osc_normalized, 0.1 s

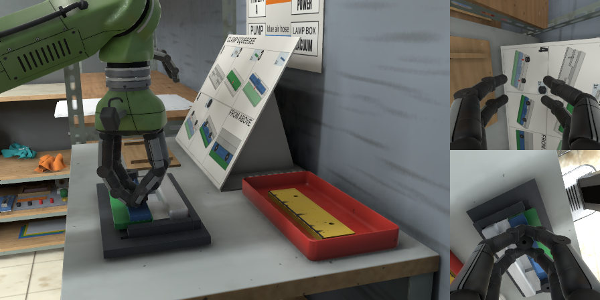R 423 -166 928, 0 0 -100, -90 43 0, 0, tips 20 -4 145, 18 4 146, -18 4 146, -18 -5 145. L 559 279 1022, 69 12 -71, 72 -9 68, 55, tips 18 35 146, 18 -35 147, -18 -35 146, -18 35 147. Base. Camera 330 -816 1155, 32 91 -25, 94 -33 -2

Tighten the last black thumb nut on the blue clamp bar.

[-0.001, -0.003, 0.002, 0.001, 0.000, -0.322, 1.00, 0.000, 0.000, 0.000, 0.000, 0.000, 0.000, 0.000, 0.000, 0.000, 0.000, 0.000, 0.000, 0.000, 0.000, 0.000, 0.000, 0.000, 0.000, 0.13, 0.000, 0.000, 0.000, 0.000, 0.000, 0.000, 0.000, 0.000, 0.000, 0.000, 0.000, 0.000, 0.000, 0.000, 0.000]
